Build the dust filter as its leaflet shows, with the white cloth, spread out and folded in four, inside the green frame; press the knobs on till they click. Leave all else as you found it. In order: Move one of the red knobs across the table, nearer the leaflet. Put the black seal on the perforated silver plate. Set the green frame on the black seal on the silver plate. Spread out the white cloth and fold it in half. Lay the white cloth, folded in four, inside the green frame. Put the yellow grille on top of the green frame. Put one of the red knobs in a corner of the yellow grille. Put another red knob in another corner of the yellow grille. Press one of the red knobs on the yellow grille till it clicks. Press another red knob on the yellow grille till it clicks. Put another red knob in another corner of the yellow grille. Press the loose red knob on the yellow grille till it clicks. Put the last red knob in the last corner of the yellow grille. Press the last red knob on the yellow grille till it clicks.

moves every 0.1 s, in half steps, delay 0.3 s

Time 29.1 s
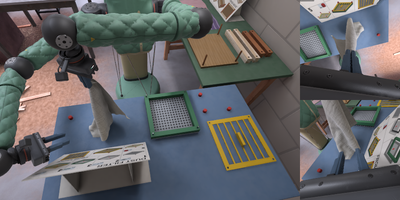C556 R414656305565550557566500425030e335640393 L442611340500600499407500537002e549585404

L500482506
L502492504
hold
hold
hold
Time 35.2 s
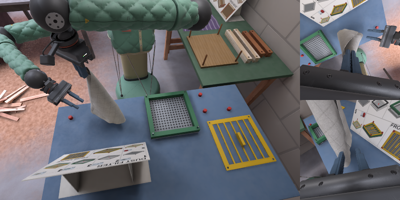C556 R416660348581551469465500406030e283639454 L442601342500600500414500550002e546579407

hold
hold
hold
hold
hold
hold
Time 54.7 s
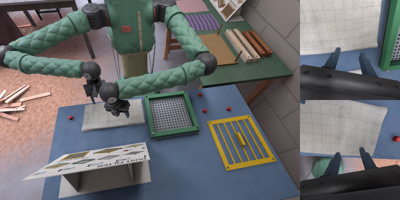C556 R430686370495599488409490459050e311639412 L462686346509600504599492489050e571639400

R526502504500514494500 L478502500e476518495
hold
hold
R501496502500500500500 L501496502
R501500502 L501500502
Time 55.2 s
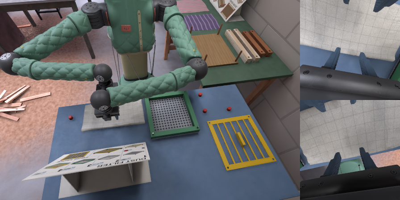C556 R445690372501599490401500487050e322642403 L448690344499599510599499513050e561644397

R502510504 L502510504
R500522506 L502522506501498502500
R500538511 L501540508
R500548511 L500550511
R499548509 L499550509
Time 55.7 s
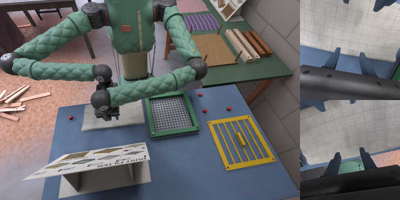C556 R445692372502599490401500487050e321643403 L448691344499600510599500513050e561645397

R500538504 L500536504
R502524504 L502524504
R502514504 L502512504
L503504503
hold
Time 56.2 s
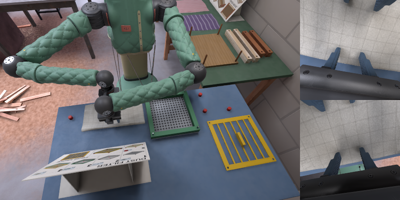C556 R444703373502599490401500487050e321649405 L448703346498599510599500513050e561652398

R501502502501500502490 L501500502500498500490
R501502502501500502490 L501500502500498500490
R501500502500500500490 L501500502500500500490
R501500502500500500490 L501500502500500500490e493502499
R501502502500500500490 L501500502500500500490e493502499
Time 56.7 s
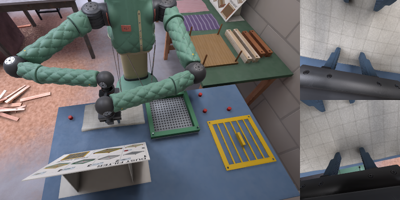C556 R444704374501599490401500487044e321649405 L448704346498599510599500514042e561653398

R501500502500500500490 L501500502500500500490e493502499
R501500502500500500490 L501500502500500500490
R503502503500500500490 L501500502500500500490
R503500503500500500490 L501500502500500500490
R501500502500500500490 L503500501500500500490
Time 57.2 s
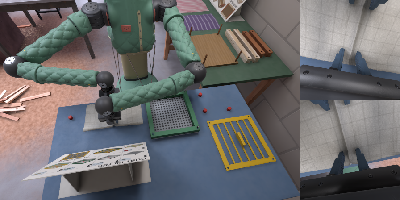C556 R444704373502599490401500487025e321650405 L448704346499599510599500514023e561652398

R501502502500500500492 L501500502500500500493
R501502502500500500494 L501500502501500502494
hold
hold
hold
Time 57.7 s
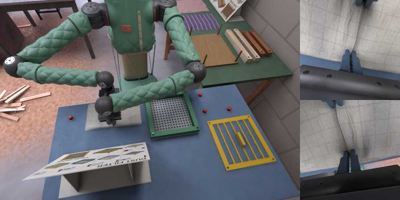C556 R444704373502599490401500487004e321650405 L448704346499599510599500514004e561652398

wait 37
R501490502 L502490504
R502476504 L502476504
R502454504e505480496 L501452502
R502432504e502468495 L502432504
R502416504 L502416504
R501410502 L502410504
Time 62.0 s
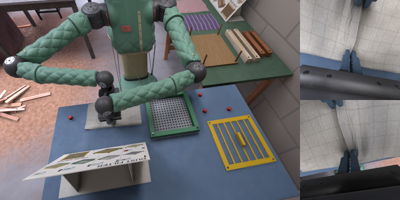C556 R444703373502600490401500487004e321649405 L448703346498599511599500514004e562652398

R503402501 L501400502
R503400501 L503400501e484450494
R503394501 L503394501
R503396503e507482495 L502394504e486440497
R502398504e514456492 L502398504e487416501
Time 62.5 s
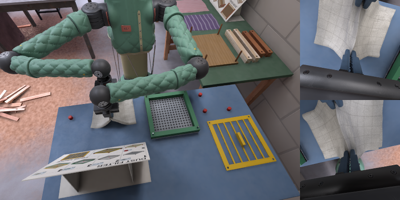C556 R444679373502599490401500487004e321637403 L448679346498599510599500514004e561638397

R501396502 L502396504e486416502
R498402510499496503500 L503402512498496501500e488438503
R494418522501490502500 L502418525500492500500e497440508
R487444542500482500500 L503442549500482500500e513436514
R480468565500472500500 L504466572500472500500e529456516
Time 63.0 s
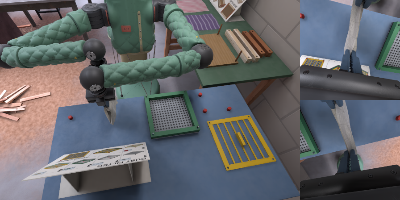C556 R444655373502599490401500487004e323626402 L448655346498599510599500514004e560621398

R482488579500466500500 L511488589500466500500e541488515
R489492581500462500500 L523494595500462500500e550500516
R508498575500462500500 L541498591500462500500e563502521
R524498566501464502500 L555498583503464501500e570500527
R535498563503464501500 L565500581503464501500
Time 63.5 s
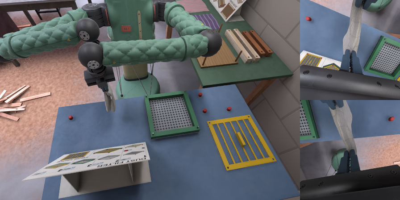C556 R440642386503599490405500468004e319621406 L449642360496600509595500532004e567607402

R539498557503464501500 L568500578501464502500
R547498550500462500500 L572498574500462500500
R557498537500462500500 L579498564502462499500e582502546
R570498521500462500500 L586498550502462499500e585502551
R581498507502462499500 L593498539502462499500e587506557
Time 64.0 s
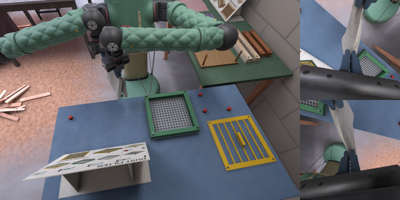C556 R446642403506600492421500438004e322621403 L463642381493599507579501562004e587605410

R586498503502464499500 L597498535500462500500e587510563
R585498501500462500500 L597498535500462500500e588510569
R585496501500462500500 L597498535500462500500e586508574
R587496500499460498500 L597498535502462499500e583510578
R585498501499462498500 L595498536503462501500e577514580
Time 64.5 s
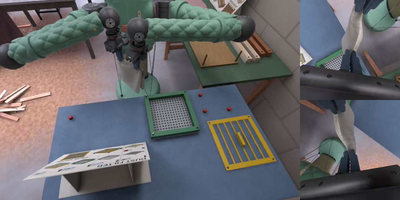C556 R466642407509600496450500414004e345620388 L488642394491599504550501587004e615605430

R585498501500462500500 L595498536500462500500e575516585
R584498499500462500500 L595496534500462500500e570516588
R582498500499462498500 L595498534500462500500e567520591
R580500499499462498500 L591498531502462499500e562520591
R575504497499466498500 L585504527502464499500
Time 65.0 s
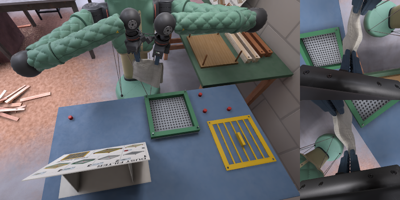C556 R487642407510600499480501402004e365621380 L511643402489599502520501598004e632606448

R559518486500474500500 L567518509499472498500
R540534472500482500500 L547534489499482498500
R521552458499490498500 L527550467
R512562445 L513562449502496499500
R508562436 L507560439e493530473
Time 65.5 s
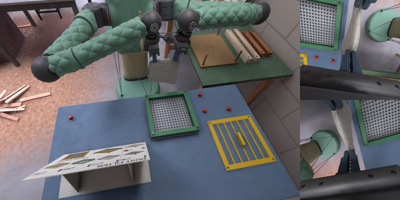C556 R508644405510600502511501401004e385624374 L535645409489599498488501599004e648611471

R509552433500500500500 L509550433e489522470
R508544431 L512544430500500500500e485520465
R509542429504500500500 L511542428504500500500
R510544431512500502500 L510546431509500501500
R508554431516500502500 L508552431516500502500
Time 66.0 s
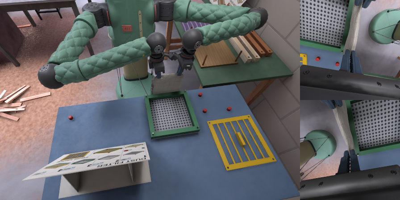C556 R513659390510599503516501401004e386634374 L540659395489599499484499599004e648618469

R507556434519500503500 L509554435519500503500
R508556436520500502500e523538499 L508554438520500502500e467526442
R508552438521500504500 L508554438523500503500e460528437
R508552438523500503500 L509552435523500503500e457532435
R508552438525500502500 L510552437523500503500e452532433
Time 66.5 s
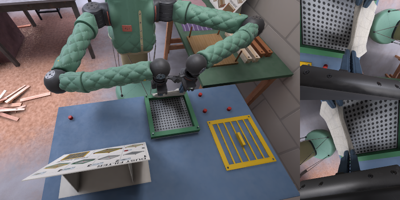C556 R515673371508599514516513402004e388644374 L543673376487599510484488598004e642624457

R507550439523500503500 L509548440523500503500e451534436
R507548440521500504500 L507546440521500504500e449534437
R507540445517500504500 L507540445518500501500
R506536452514500503500 L505536450513500501500
R505532455510500502500 L505532455512500502500
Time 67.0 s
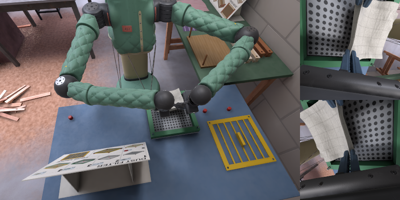C556 R518688354505593535515534407004e396653373 L546688359484594531485466593004e632631443

R503520466507500501500 L505522465509500501500
R502512480504500500500 L502512480
R500504494 L499502492
L498498501500500500500
hold
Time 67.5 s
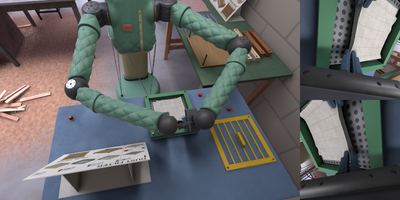C556 R520698341503588548514547413004e407657374 L548698345482588544486453587004e622637431

R498496501
hold
hold
R496498502 L496496502
R496496500 L496496500
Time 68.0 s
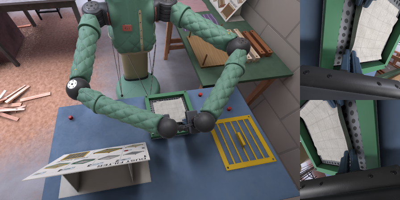C556 R520698340503588548514547413004e407657374 L548698345481588544486453587004e621637431

L496496500
R496496502
hold
hold
R499498503500500500521 L499496503500500500521
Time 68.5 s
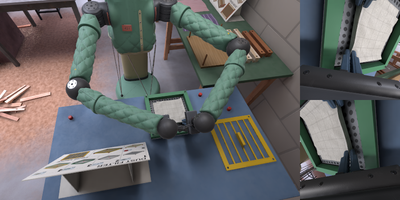C556 R520698340503588548514547413004e407657374 L548699345481588544486453587004e621637430

hold
hold
hold
R498492501 L498494501499500498500
R500478494494500500500 L498480494495500498500
R501460487487500499500 L499462487488500497500
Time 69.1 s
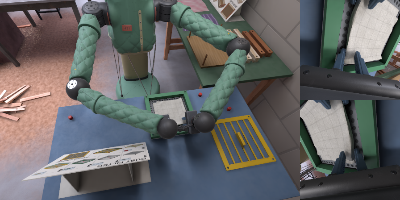C556 R520699340503588548514547413025e407657374 L548698345481588544486453587025e621637431

R501432482477500497500 L501432482477500497500
R497410484469500494500 L502410484470500495500e508458508
R492398491466500493500e478440494 L508398488467496494500e516452517
R477410501470500495520e468448496 L517410493471488493520e520464522
R448442507480500498500e446470501 L545442488479472492500e520476522
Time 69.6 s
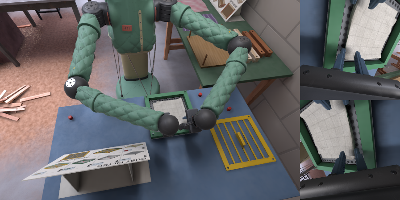C556 R521692337503592540515539409025e406652373 L548692342483591537485461591025e622634432

R417478509487500499500 L576476479489454489500
R395500510494500500500 L595500473495440489500
R386506513494500502500 L602510470498434490500
R385506516496500502500e403510522 L606510473498432490500e513504514
R383506517496500502500e402510526 L608510474500432489500e509504511
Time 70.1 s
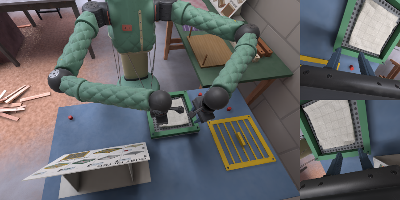C556 R511674337507598518516516403045e391641373 L558674338486598513465483592045e630623440

R383506517496500502500e406510529 L606506473500434489500e503506503
R385508516496500502500e410510534 L606510473498434490500e499506498
R384510514497500503500e410508538 L608512472498432490500e497504497
R384508514497500503500 L609510471498432490500e493506490
R386508513496498502500 L608510472500434489500e488510481
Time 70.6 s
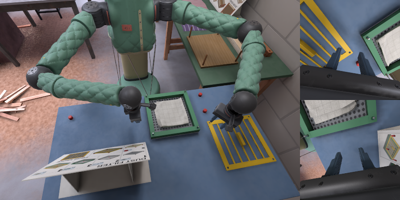C556 R481676341505599513515512402045e362642380 L586677330490599505417489555045e635623447

R386508513496500502500 L600510475500438489500e484508477
R383508515496500502500 L579508482499450492500e484508477
R387506515496500502500 L552502489500468494500e483510475
R384506514494500502500 L526498494498484496500e484506477
R384508514
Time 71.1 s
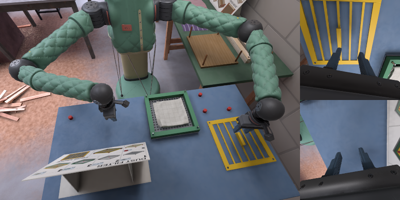C556 R451679344504600509515509402045e336643393 L614681322497600500400497498045e636623448

R383510515497500503500
R389508515496500502500 L497496503500500500500
R387508515494500502500
R387508515494500502500 L499498503
R387508515e442494573
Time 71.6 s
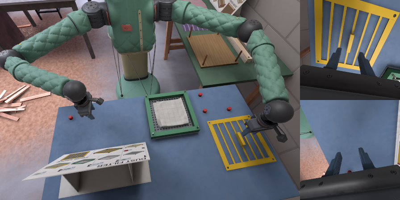C556 R422682347502600505515505401045e314643410 L622681321500600499401500483045e636623448

R393508515496500502500e452488566
R418504511
R445502508497500503500
R472500505
hold
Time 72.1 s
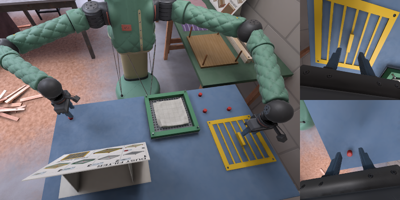C556 R392684351501600501516501401045e295641432 L621681321500600499402500483045e636623448

R501496502
hold
R501496502
hold
hold
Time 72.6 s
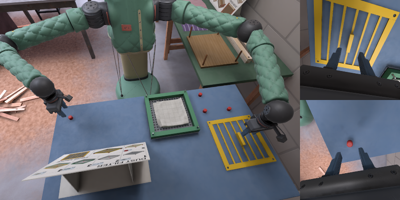C556 R384685352499600500516500401045e292640438 L621682320500600500402500483045e636623448

R503496503 L503498503
hold
hold
R501498502
hold
L499504503
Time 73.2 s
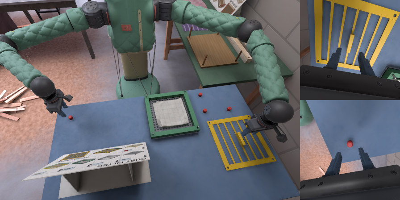C556 R385685352499600500515500401045e292640438 L622682321500600500402500483045e636623448

R501496502 L501518502
L501542502
L501564502
L501574502
L501566502
L501550502e486522482
Re506504489 L499530503500500500500e488514481
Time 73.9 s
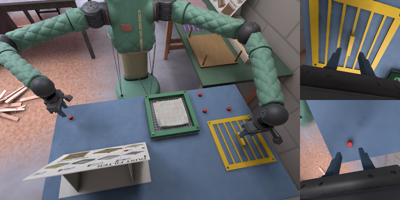C556 R385685352499600500515500401045e292640437 L621690321500600500402500483045e636627447

L499512503
L499502503
hold
hold
L501498502500500500460
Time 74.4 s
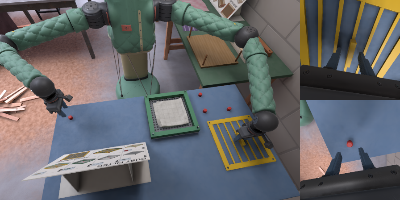C556 R385685352499600500515500401045e292640438 L621702320500600500402500483045e635632447

L501498502500500500460
L501496502500500500460
L501496502500500500460
hold
hold
